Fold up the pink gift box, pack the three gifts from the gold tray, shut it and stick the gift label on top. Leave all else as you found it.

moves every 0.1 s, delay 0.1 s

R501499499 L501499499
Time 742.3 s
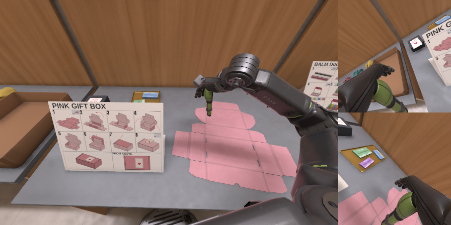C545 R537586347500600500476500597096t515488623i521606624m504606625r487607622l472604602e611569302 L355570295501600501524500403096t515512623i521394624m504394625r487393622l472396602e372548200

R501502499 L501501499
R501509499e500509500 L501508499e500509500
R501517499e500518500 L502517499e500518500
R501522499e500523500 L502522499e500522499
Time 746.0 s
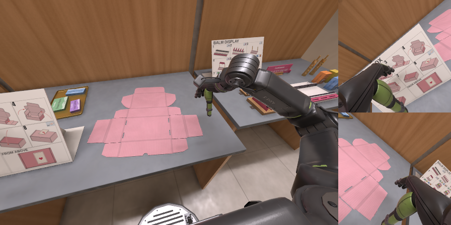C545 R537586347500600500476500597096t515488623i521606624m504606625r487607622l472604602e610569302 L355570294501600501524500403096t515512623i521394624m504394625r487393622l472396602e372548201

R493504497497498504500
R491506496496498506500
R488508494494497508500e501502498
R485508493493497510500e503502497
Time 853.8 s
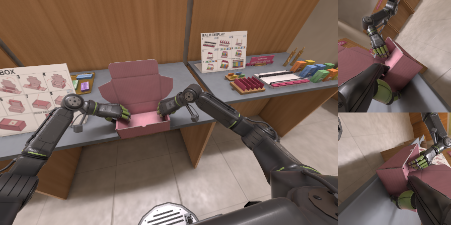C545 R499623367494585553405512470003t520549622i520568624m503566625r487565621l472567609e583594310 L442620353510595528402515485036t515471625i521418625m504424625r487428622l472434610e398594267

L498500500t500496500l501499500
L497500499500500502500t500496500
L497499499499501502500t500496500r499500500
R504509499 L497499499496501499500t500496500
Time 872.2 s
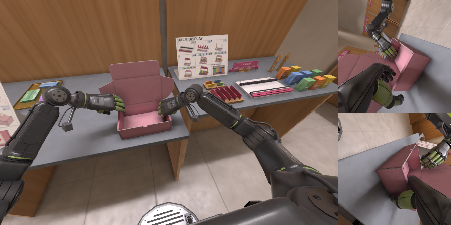C545 R500623367493585552406511469003t520549623i521568624m504566624r487565621l472567609e584594310 L437599354502587549402510486053t516485624i521414625m504420625r487420622l473418609e392589265

L490489495490489491500
L490494494489488490500
L490496494489487491500
L490496494489487491500
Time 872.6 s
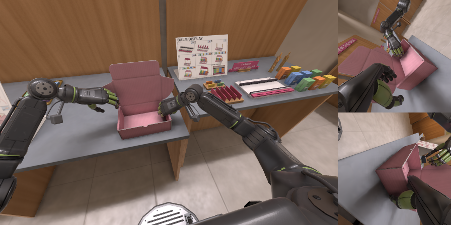C545 R500623367493585552406511469003t520549623i521568624m504566624r487565621l472567609e584594310 L432595351507594534409520464050t515486624i521420625m504421625r487420622l473418609e390588263

L490496494490488490500
L489496494490488490500
L489496494489488491500
L489496493489488491500
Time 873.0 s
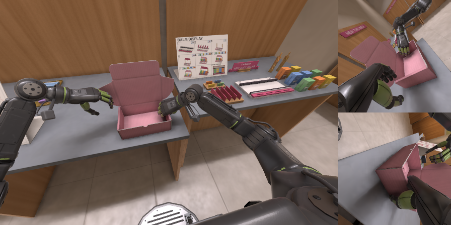C545 R500623367493585552406511469003t520549623i521568624m504566624r487565621l472567609e584594310 L429593348515596523419526447050t515486624i521420625m504421625r487420622l473418609e388587260

L489496494490487491500
L490497495490487490500
L490497497490488490500
L490497499491488490500
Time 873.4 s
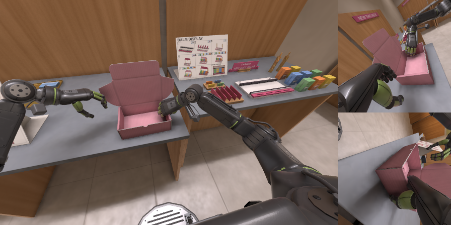C545 R500623367493585552406511469003t520549623i521568624m504566624r487565621l472567609e584594310 L424592344528595511437527427050t515486624i521420625m504421625r487420622l473418609e385587257

L491497502491488489500
L491498504492488489500
L490499507493488488500
L491500510493487488500
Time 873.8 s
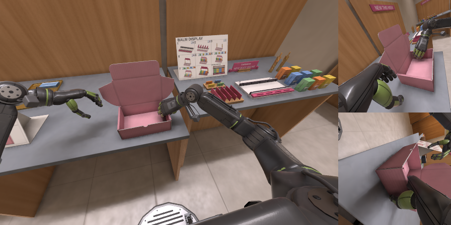C545 R500623367493585552406511469003t520549623i521568624m504566624r487565621l472567609e584594310 L420591345543590506456526414050t515486624i521420625m504421625r487420622l473418609e385588255

L492499512494487488500
L493499514495488487500
L493500515495488487500
L493501515495488488500
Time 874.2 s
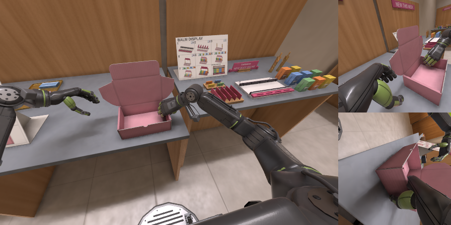C545 R500623367493585552406511469003t520549623i521568624m504566624r487565621l472567609e584594310 L418590350557582507476525406050t515486624i521420625m504421625r487420622l473418609e386589256

L492501515495487488500
L492501515495487487500
L493501515495487487500
L494500515495488487500
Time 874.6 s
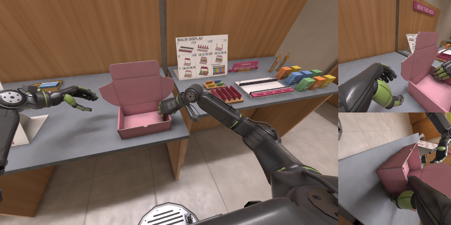C545 R500623367493585552406511469003t520549623i521567624m504566624r487565621l472567609e584594310 L414590356570570513498520402050t515486624i521420625m504421625r487420622l473418609e388591257

L494500515495487487500
L493501515495487488500
L493501514495488488500
L494501514496488487500
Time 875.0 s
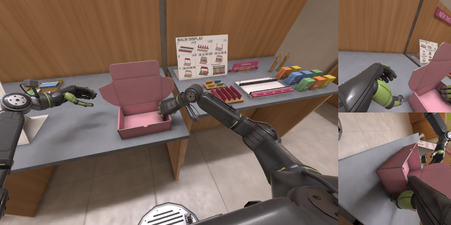C545 R500623367493585552406511469003t520549623i521567624m504566624r487565621l472567609e584594310 L411590364580556523522509403050t515486624i521420625m504421625r487420622l473418609e389592258

L494501514495487487500
L495502515495488488500
L503505521497492493500
L512510526
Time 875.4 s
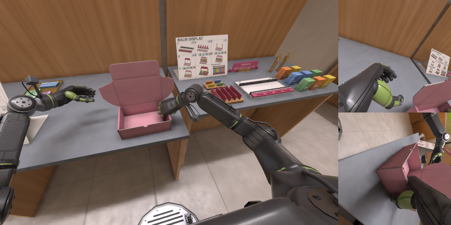C545 R501623367493585552406511469003t520549623i521567624m504566624r487565621l472567609e584594310 L410591371583544534538498408050t515486624i521420625m504421625r487420622l473418609e392594261

L523510520
L529507507e506506502
L526504491500500500500e497509487
L519501478
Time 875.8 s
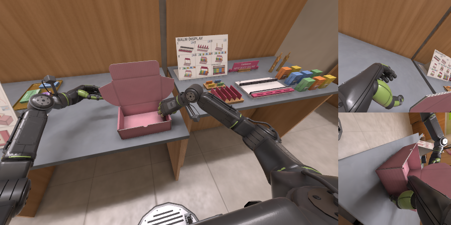C545 R500623367492585552406511469003t520549623i521568624m504566624r487565621l472567609e584594310 L421594375583544534538498408050t515486624i521420625m504421625r487420622l473418609e395596262

L515497473
L517494475
L522491481
L526489488t500504500
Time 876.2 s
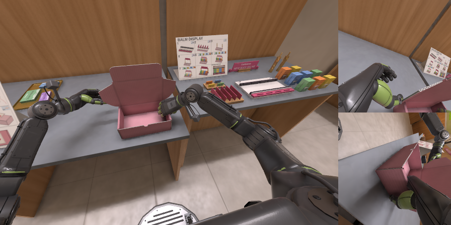C545 R501623367492585553406511469003t520549623i520567624m504566624r487564621l472567609e584594310 L428591364583544535539499408047t514482624i521420625m504421625r487420622l473418609e391599253

L528488496t501505500
L529488504
L527491511t502505500
L522494515t502504501
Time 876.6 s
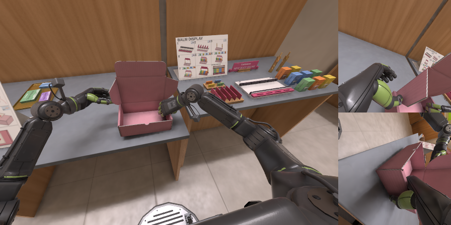C545 R501623368492584553406510469003t520548623i520567624m504565624r487563620l472567609e584594310 L439586364583543534539499408051t513487624i521420625m504421625r487420622l473418609e393599257

L513498512t503502501
Lt503500501
Lt503498500
Lt503497500
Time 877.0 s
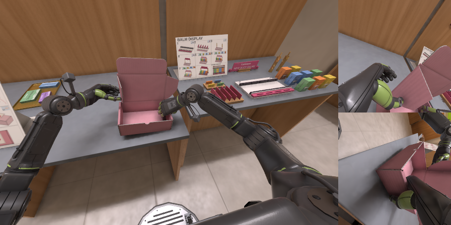C545 R500623367491584553405510469003t520548623i520567624m504565624r487563620l472567609e584594309 L442586367583544534538498408054t514490625i521420625m504421625r487420622l473418609e395599260

L501500502t502494500i500506500m500506500r500506500l500505500
L505500508t501488500i500512500m500512500r500512500l500511500
L510500513t501488500i500512500m500512500r500512500l500511500
L508501510t501488500i500511500m500512500r500512500l500511500
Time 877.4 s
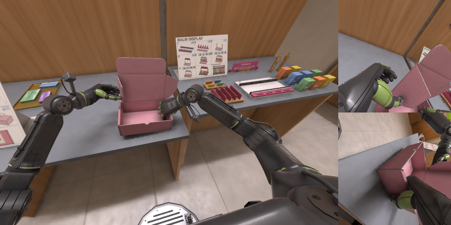C545 R501623368492584553405510469002t520549623i520567624m504565624r487563620l472567609e584594310 L444586370583544534538498408036t513482625i521431625m504431625r487430622l473427609e397599263

Lt502488500i500511500m500512500r500512500l500511500
Li500509500m500505500r500505500l500510500
Lt502502499i500505500m500505500r500505500l500506500
Lt502491498i500502499m500502499r500505500l500505500
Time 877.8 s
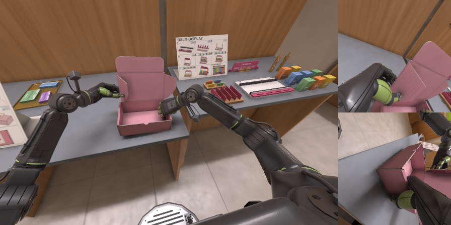C545 R500623367492584553406510469002t520549623i520567624m504565624r487563620l472567609e584594309 L445586370583544534538499408022t514476625i521439626m504439626r487439622l473438609e398599263

Lt502489498i500502499
Lt502487498l500503500
Li500503499m500502499r500503499l500502500
Li500504499m500503499r501504498l500502500
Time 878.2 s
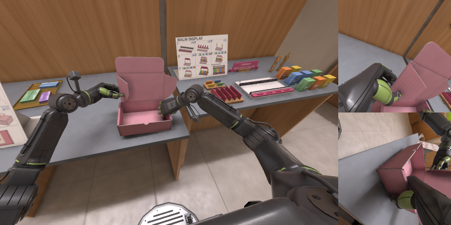C545 R500623367492584553406510469002t520549623i520567624m504565624r487563620l472567609e584594309 L445586370583544534538499408017t514472624i521440625m504441625r487442622l473443610e398599263

hold
Lt501493499m500503499
Lt501492498i500503499m500503499r500502499
Lt501490498i500504499l500501500
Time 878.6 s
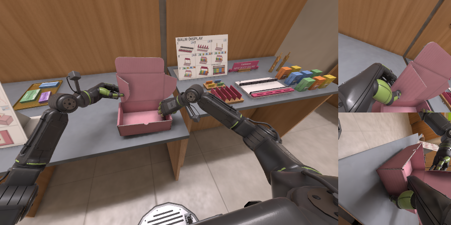C545 R500623367492584553406510469002t520549623i520567624m504565624r487563620l472567609e584594309 L445586370583544534538499408015t514472624i521442625m504442625r488443622l473444610e398599263

Lt501489497m500503499
Lt501489497i499505498r500503499
Lt501488497i499505498m500504499
Lt501488497i499506498r501504499
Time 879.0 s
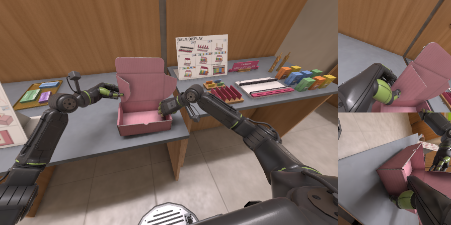C545 R500623367492584553406510469002t520549623i520567624m504565624r487563620l472567609e584594309 L445586370583544534538499408011t514469624i521443624m504443625r487444621l473445610e398599263

Lt501488497m501504499
L499500501t502487496i500507498m501505498l500501500
L499500502t502487496i500507498r500504498
Lt502486496i500507498m500505498l500502500
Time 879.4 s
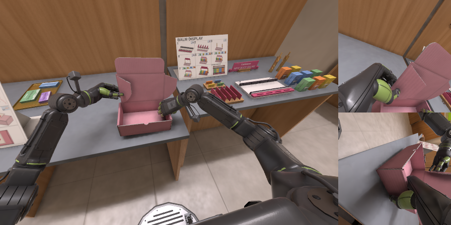C545 R500623367492584553406510469002t520549623i520567624m504565624r487563620l472567609e584594309 L445586370583544534538498408006t514466623i521446624m504445624r488445621l473445610e398599263

Lt501485495i500507497m500505498r500504498
Lt501484495i500508497m500505498
Lr501503499l500501500
Lt501487496i499506498m500504499
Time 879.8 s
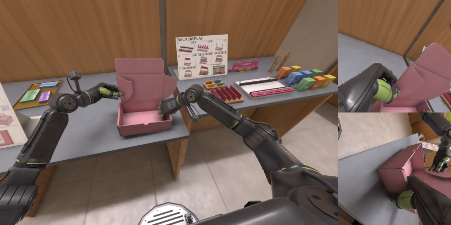C545 R500623367492584553406510469002t520549623i520567624m504565624r487563620l472567609e584594309 L445586371583544534539499408001t514464623i521448624m504447624r487447620l473447610e398599263

Lt500492498i499503500m500503500r501502500l500501500
Lt500496499i500501500m500501500r500501500
Lt500498500
Lt500500499i501500499m500499499r500499499l500499500
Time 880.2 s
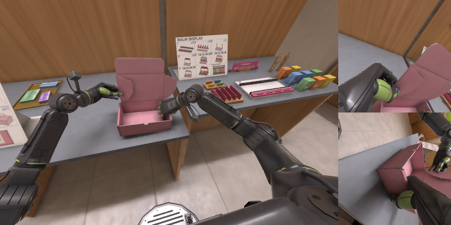C545 R500623367492584553406510469002t520549623i520567624m504565624r487563620l472567609e584594309 L445586371583544534539499408003t514465624i521447624m504447625r488447621l473448610e398599263

Lt500501499i500498499m500497499r500497500l500496500
Lt501503499i500496499m500495499r500496500l500495500
Lt501513500i500483501m500481501r500488500l500481500
L500500501t502520500i500477501m500485501r500484501l499480501
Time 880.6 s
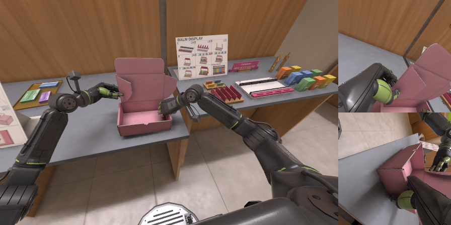C545 R500623367492584553406510469002t520549623i520567624m504565624r487563620l472567609e584594309 L445586371583544534539499408016t513471623i521441624m504439624r488441621l473440610e398599263

Lt503521500i500482501m500484501
Lt503516500r500488501l500490499
Li500498501r500492500l500494499
Lm500498500
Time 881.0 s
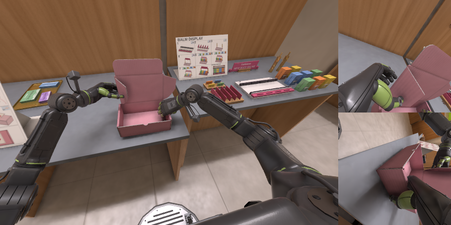C545 R500623367492584553406511469002t520549623i520567624m504566624r487563620l472567609e584594309 L445586371583544534539499408054t516493624i521423625m504424625r488425622l473422610e398599263

Lt501500500m500499500
Lt501498500
R502513500 Lt500496500
R502511500 L501499501t500495501
R502510500 Lt500494501
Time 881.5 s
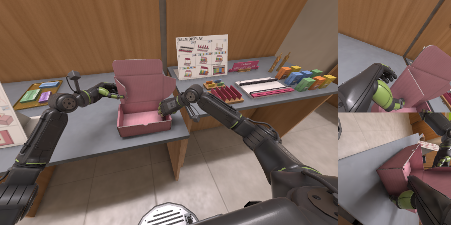C545 R500623367492584553406511469002t520549623i520567624m504566624r487563620l472567609e584594310 L445586371583544534538498408054t516492624i521423626m504423625r488422621l472420609e398599263

R502509500 L500499500t500493501
R502508499 L495500493t500493500
R501507499 L489501486t500494500
R502506499 L484500483t500495500
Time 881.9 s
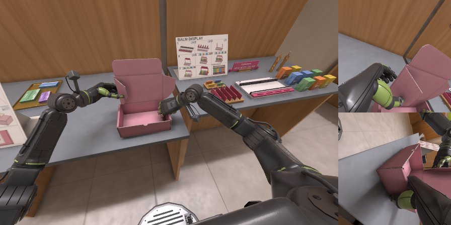C545 R500623367493585553406511469003t520549623i520568624m504566624r487564621l472567609e584594309 L442586367583544534539498408047t515485624i521423626m504423625r488422621l472420609e396599260

L481499484
L479499487t500501500
L478499491t500501500
L477498494
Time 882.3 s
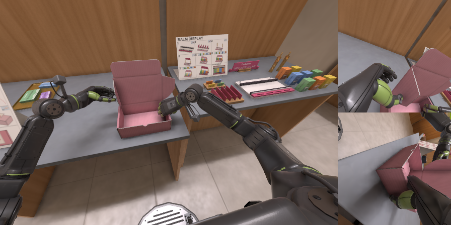C545 R501623367493585553406512469003t520549623i520568624m504566624r487564621l472567609e584594309 L435586362583543534539498408045t515483625i521423626m504423625r488422621l472420609e391598253

L475499496
L470499495
L467499493
L477498494
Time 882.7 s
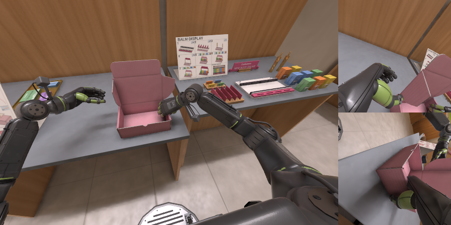C545 R501623367493585553406512469003t520549623i520568624m504566624r487564621l472567609e584594309 L422586360583543534539498408046t515484625i521423626m504423625r488422621l472420609e388596249

R502506500 L492499497
hold
hold
hold
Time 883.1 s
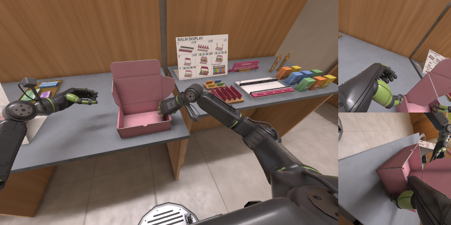C545 R500623367493585553406512469003t520549623i520568624m504566624r487564621l472567609e584594309 L418586359583543534539498408046t515484625i521423626m504423625r488422621l472420609e387596249

hold
L502499499
hold
hold
hold
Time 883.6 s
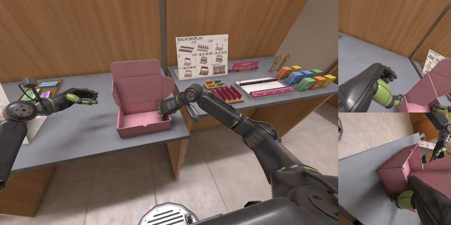C545 R501623367493585553406512469003t520549623i520568624m504566624r487564621l472567609e584594309 L418586359583543534539498408046t515484625i521423626m504423625r488422621l472420609e387596249

R499500499t499517492i500492498m501496499 L510499489499503506500
R496494499t500503499i500499500m500499500r500499500 L520499477498505513500
R496493499t500498500i500502500m500502500r500502500l500502500 L525498470498506516500
R499494499t500497500i500504500m500504500r500504500l500504500 L526497468497507517500
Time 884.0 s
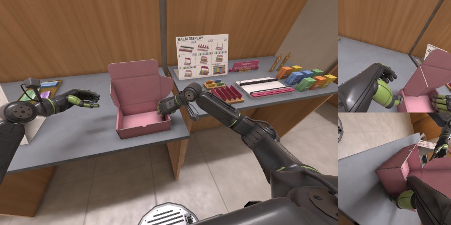C545 R499621366494585552406512469007t521546623i520569625m504568625r487565621l472568609e583593310 L426587349576559527532502405046t515484625i521423626m504423625r488422621l472420609e384593244

R500495499t498489500i500508500m500508500r500508500l500508500 L527498467497508517500
R501492499t497473501i500519501m500516501r500513501l500516500 L527498469497508517500
R501482499t496470501i500515501m500512500r500512501l500511500 L526499470497507516500
R501469500t496479500i500507500m500505500r500507500 L527499471497507516500
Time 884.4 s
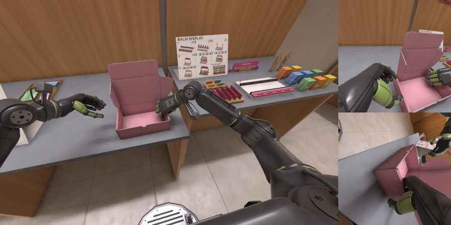C545 R499617366494585552406512469044t518524625i520585626m504581626r487577622l472582609e583592311 L435587337563576518523505403046t515484625i521423626m504423625r488422621l472420609e380588242

R501460499t497490500i500496500m500498500 L529500476497507517500
R502458498498502501500i501493500 L532500484497506518500
R506467499494505504500 L535501494497505517500
R510478500491508506500 L537501503498504517500
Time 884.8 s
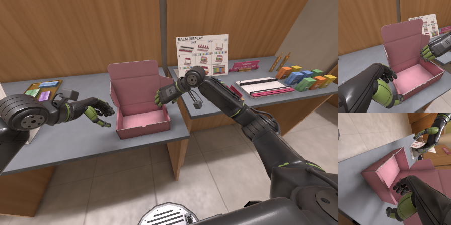C545 R500601366493587549404509472050t515514625i521580626m504579625r487580621l472582609e582585315 L448588330542590510513505401046t515484625i521423626m504423625r488422621l472420609e383586253

R512487500489511507500i500499500 L539502510498504518500
R512492500488512507500 L540502514498504518500
R513495499488511507500 L538505519498503517500
R512494499488511508500 L534509526498503517500
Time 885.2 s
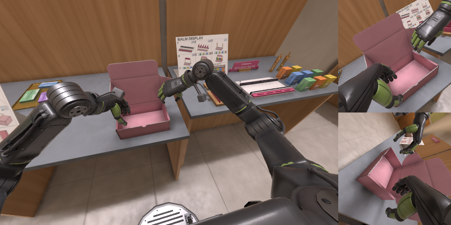C545 R505598366491593534401495488050t515514625i521579626m504579625r487580621l472582609e585585313 L463590336517598506506505400046t515484625i521423626m504423625r488422621l472420609e397582274

R512494499488512508500 L523515535497503513500e533488532
R512495499488512507500 L512521540496503509500e525492521
R511495499488511507500 L505529533497502506500
R511495499488511507500 L502536521499501503500
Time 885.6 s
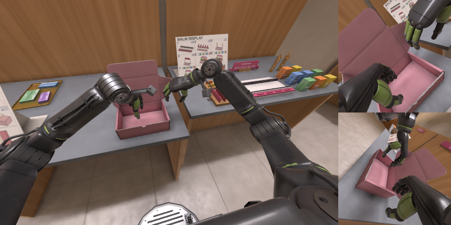C545 R510596365485597519402483508050t515514625i521579626m504579625r487580621l472582609e588586311 L470600351501600500502499400046t515484625i521423626m504423625r488422621l472420609e409579285

R511494499488511507500 L500540509
R511494499488511508500 L498540501
R512495499488512508500 L498533498
R511496500488512507500 L499523498500500500500
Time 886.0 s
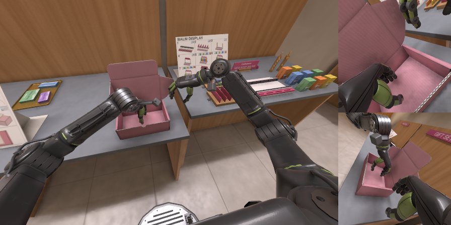C545 R515594365475597502408475531050t515514625i521579626m504579625r487580621l472582609e593587308 L470617353500600499502499400046t515484625i521423626m504423625r488422621l472420609e410587282

R509496502489511507500 L499518499
R508496504489511508500 L499515499
R507497506489512508500 L499514499
R505497508489512508500 L499515498i500499500
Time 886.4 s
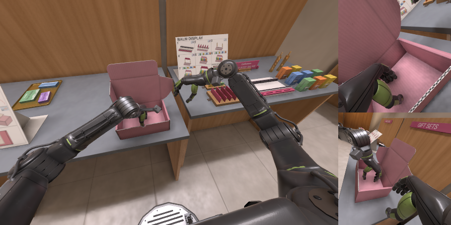C545 R518593367464593493417472549050t515514625i521579626m504579625r487580621l472582609e595588306 L470621354500600501502501400045t515484624i521425625m504423625r488422621l472420609e411590281

R503498511489512509500 L499515497
R502499514489512509500 Li500497500
R501500515490512509500 Lt500499500
R500500516490512509500
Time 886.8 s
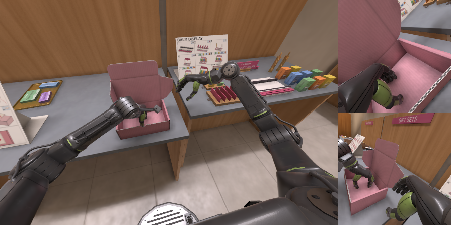C545 R519592373448584485434472569050t515514625i521579626m504579625r487580621l472582609e594590306 L470621355500600501502501400045t515485624i521425625m504423625r488422621l472420609e411590282

R500500516490512509500 Li501496501m500499501
R500500516490512509500
R500500516490512509500 Li501495501
R499500516490512509500
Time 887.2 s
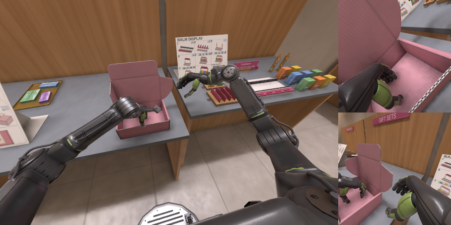C545 R519592379436575484450475583050t515514625i521579626m504579625r487580621l472582609e592592306 L470621355500600501502501400045t515485624i521425625m504423625r488422621l472420609e411590282

R499500516490512509500 Lt500498500i501494501
R499500516490512509500
R499500516490512509500 Lt501498501
R499500516490512509500 Li501493501m500498501
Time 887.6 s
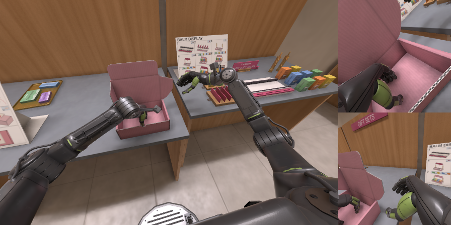C545 R518592386424563486469483593050t515514625i521579626m504579625r487580621l472582609e590594307 L470621355500600501502501400045t515484624i521424625m504423625r488422621l472420609e411590282

R500500515490512509500 Lt501497501
R500500515490512509500 Li501494501
R499500515490512510500
R498500515491511509500 Lm501499501
